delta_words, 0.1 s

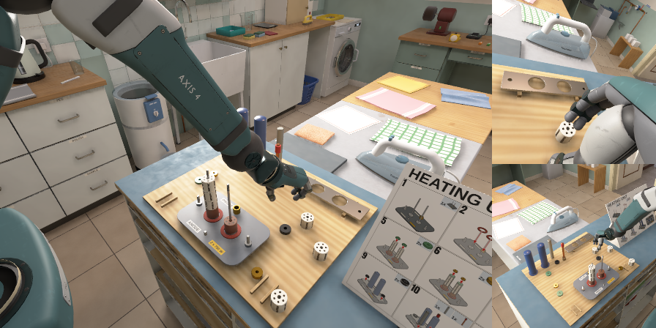R 86 464 491, -6 96 27, 98 1 18, 42, tips 15 19 124, 24 75 125, 7 76 126. Base. Camera 592, -1 60 80, 100 2 0

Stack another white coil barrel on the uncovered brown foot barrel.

R right 37 down 34 near 9 tipaway 3 cw 5 open 1t500500500i500499500m500499500
